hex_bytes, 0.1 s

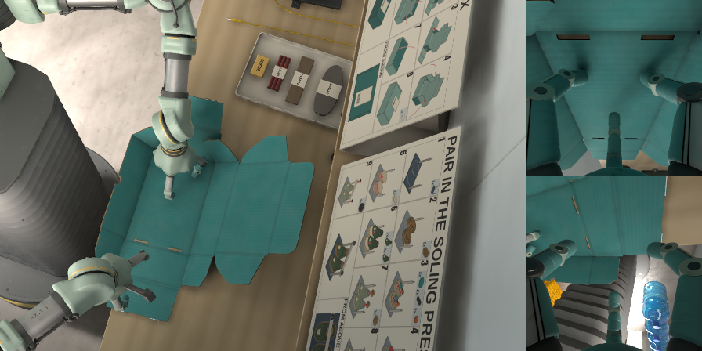R -253 1476 316, 6 96 27, -80 21 -57, 95, tips 0 -60 147, 46 27 147, -46 27 147. L -154 1572 574, -4 99 -14, 96 8 28, 74, tips 0 45 147, 39 -22 147, -39 -23 146. Base. Camera 1593, 3 94 35, 100 -4 0

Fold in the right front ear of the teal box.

7E083984E80F7EF7577558008208007DC7EB7DF8247EB7E08008008008008008007AC800800800800800800800800800800800800
